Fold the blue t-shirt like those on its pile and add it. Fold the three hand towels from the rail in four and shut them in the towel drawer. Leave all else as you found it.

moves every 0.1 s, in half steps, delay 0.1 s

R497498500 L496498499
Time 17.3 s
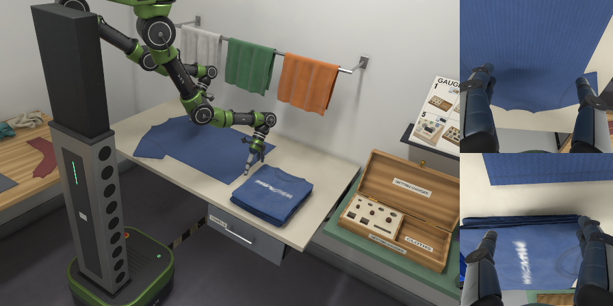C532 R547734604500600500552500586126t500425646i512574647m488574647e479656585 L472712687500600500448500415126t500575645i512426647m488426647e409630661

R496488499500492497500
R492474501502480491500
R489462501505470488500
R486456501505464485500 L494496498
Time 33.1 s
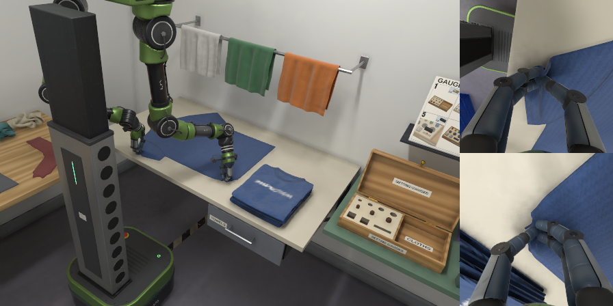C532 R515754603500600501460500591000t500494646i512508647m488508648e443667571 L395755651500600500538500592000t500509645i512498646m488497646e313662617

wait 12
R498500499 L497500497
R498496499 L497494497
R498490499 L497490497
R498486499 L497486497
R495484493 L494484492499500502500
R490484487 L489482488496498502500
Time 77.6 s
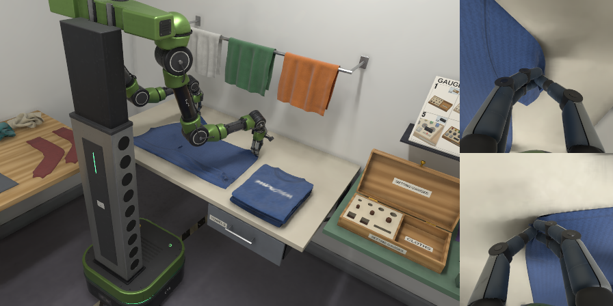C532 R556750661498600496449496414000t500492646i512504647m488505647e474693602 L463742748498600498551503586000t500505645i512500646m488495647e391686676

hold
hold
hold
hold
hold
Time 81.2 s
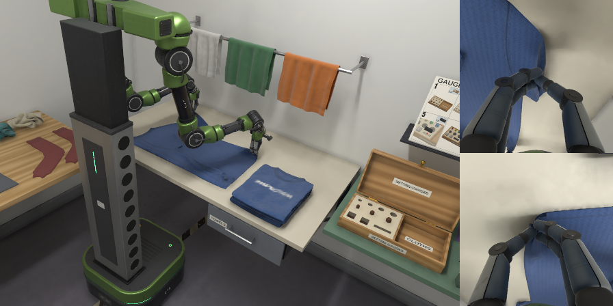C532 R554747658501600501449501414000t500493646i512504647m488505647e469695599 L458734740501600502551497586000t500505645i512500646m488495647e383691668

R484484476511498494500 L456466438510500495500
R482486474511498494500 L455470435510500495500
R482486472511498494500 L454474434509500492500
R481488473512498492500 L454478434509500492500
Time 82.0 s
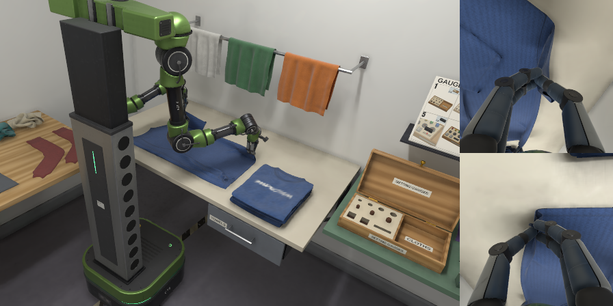C532 R549743650508599512451515414000t500493645i512504647m488505647e457697591 L445725720509599513550484585000t500505645i512500646m488495647e363697650

R481496473512498492500 L452498433511500494500
R479498472512498492500 L451504431509500492500
R481500473512498492500 L452508430509500492500
R481502473511498494500 L452512433509500492500
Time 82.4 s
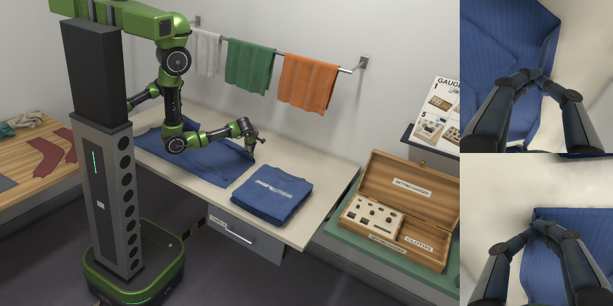C532 R546742646513597518453522415000t500493645i512504647m488505647e451697588 L437725710512597519549477584000t500505645i512500646m488495647e350697641

R481504473511498494500 L452516433511500494500
R482506474511500491500 L454520434511500494500
R482508474511500491500 L455526435511500494500
R482510474509500492500 L457532437509500492500
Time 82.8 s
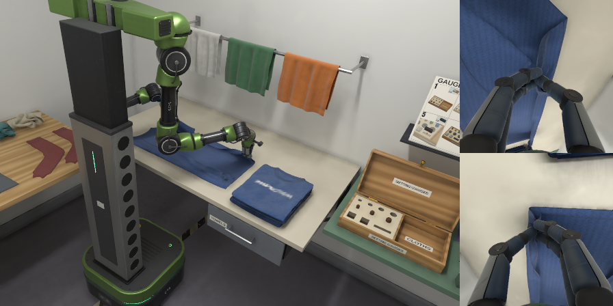C532 R543743642516596524454529416000t500493645i512504647m488505647e444697586 L430727699516596525548470583000t500505645i512500646m488495647e335694636

R482512474509500492500 L459538438509500492500
R483514477509498492500 L460542442509500492500
R484518478510498495500 L460548445508500494500
R487520481510498495500 L465554449507502495500
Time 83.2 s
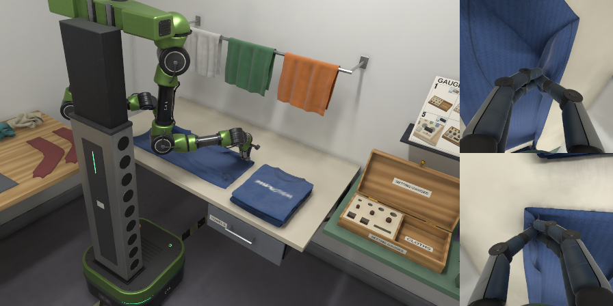C532 R541745638521593529456536417000t500493645i512504647m488505647e438696585 L424733690520593530546464581000t500505645i512500646m488495647e321690636

R489522482507500495500 L470560455507502495500
R492524485507500495500 L476566463
R492526488 L479570472505500497500
R494526492 L486562480
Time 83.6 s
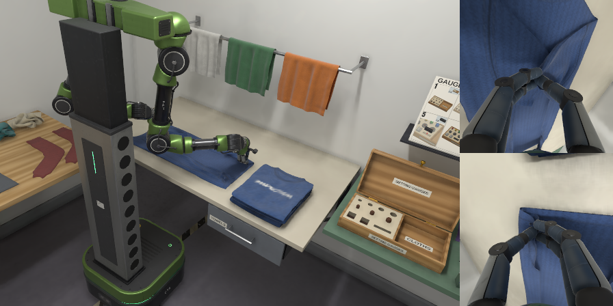C532 R539748636523591533458540419000t500493645i512504647m488505647e435696585 L419742683522591534546460579000t500505645i512500646m488495647e313686641

R497520495 L490552487
L495532493
R500506497
L498506499
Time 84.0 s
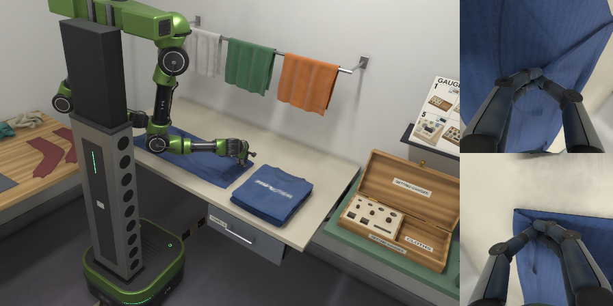C532 R538751635523591535458541419000t500493645i512504647m488505647e434696585 L417751680523591535545458579000t500505645i512500646m488495647e313686644

R498500499
hold
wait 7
R498500496 L495500493496500502500
R495500490 L490498487493500505500
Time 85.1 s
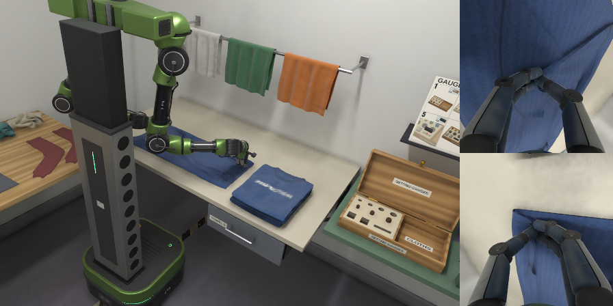C532 R538752635523591534458541419000t500493645i512504647m488505647e434696585 L417751680523591535545458579000t500505645i512500646m488495647e313686644

R495500485 L486498480490500505500
R493500483 L484498478489500506500
R495500485 L484498478489500506500
R495502485 L484498478489500506500
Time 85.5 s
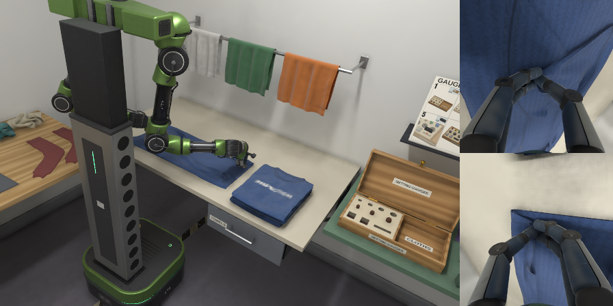C532 R538752633523591535458542419000t500493645i512504647m488505647e433695585 L415751678521593531546463580000t500505645i512500646m488495647e312686645

R495502485 L484498478489500506500
R495502485 L484500478491500508500
R495500488
hold
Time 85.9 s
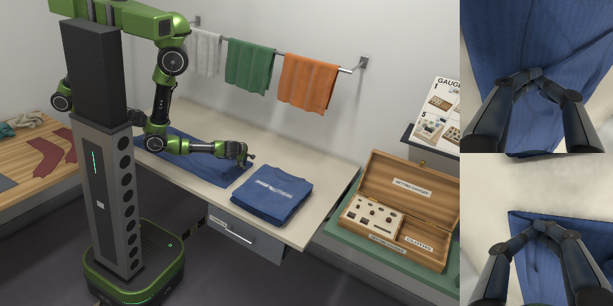C532 R537752631524591535458542419000t500493645i512504647m488505647e432695586 L413751674518595526548469582000t500505645i512500646m488495647e310685646

hold
L498498499
L498498499
hold
hold
